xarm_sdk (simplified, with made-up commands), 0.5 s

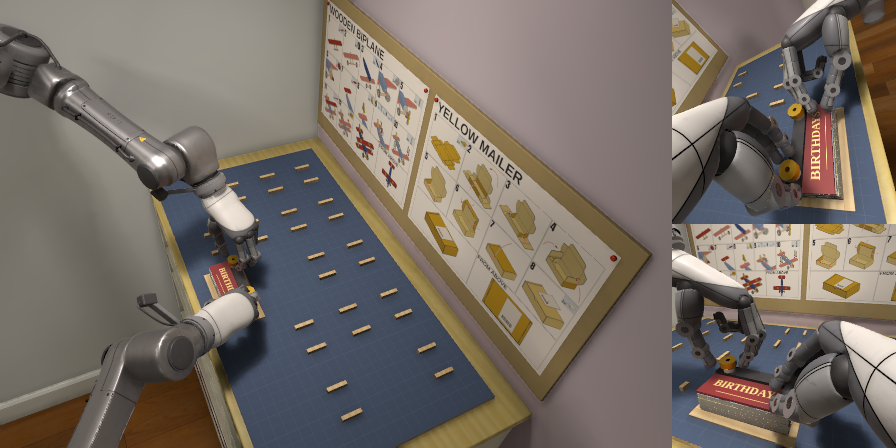R 465 85 63, 29 58 -76, 96 -15 25, 4, tips 17 41 134, 25 60 136, 7 61 135, -11 43 72. L 515 176 73, -2 1 -100, -34 94 2, 32, tips 15 -27 134, 25 -75 135, 7 -75 135, -11 -43 71. Base. Camera 239 -478 868, 45 55 -70, 81 -58 7
right.set_servo_cartesian([465.5, 84.5, 63.2, 161.8, -36.5, 92.3])
right.set_gripper_position(32)
right.move_thumb(16.9, 40.5, 134.3)
right.move_index(25.2, 60.2, 135.8)
right.move_middle(6.6, 60.9, 135.0)
right.move_ring(-11.0, 43.3, 71.5)
left.set_servo_cartesian([515.5, 176.4, 72.5, 179.1, -0.7, -160.0])
left.set_gripper_position(261)
left.move_thumb(14.6, -26.7, 134.4)
left.move_index(25.4, -74.5, 135.3)
left.move_middle(7.1, -74.8, 135.2)
left.move_ring(-10.8, -43.3, 71.1)
base.move(0.0, 0.0, 0.0)

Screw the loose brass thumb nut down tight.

right.set_servo_cartesian([465.3, 84.5, 57.8, 162.4, -36.3, 91.8])
right.set_gripper_position(47)
right.move_thumb(16.8, 39.1, 135.2)
right.move_middle(6.7, 61.0, 135.2)
right.move_ring(-11.0, 43.3, 71.8)
left.set_servo_cartesian([515.0, 175.6, 72.6, 179.9, 0.2, -102.3])
left.set_gripper_position(265)
left.move_thumb(14.3, -26.8, 134.4)
left.move_index(25.3, -75.2, 135.1)
left.move_ring(-10.8, -43.3, 71.2)
